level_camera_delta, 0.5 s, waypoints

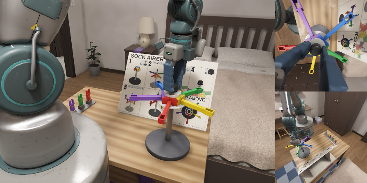R 135 291 638, -1 100 1, 68 0 73, 33. Camera 543, 1 44 90, 100 -1 0

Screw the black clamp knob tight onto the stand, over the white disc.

R504501483498632500494
